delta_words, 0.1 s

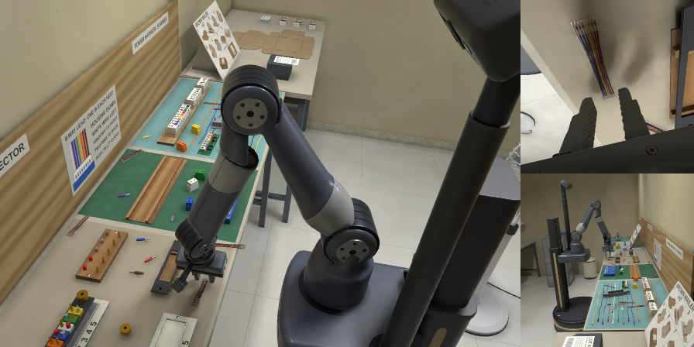R -70 894 780, 5 94 34, -98 -1 18, 27. Base. Camera 922, 4 59 81, 100 -8 0

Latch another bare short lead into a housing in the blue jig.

R left 1 down 14 tipaway 0 B500500500
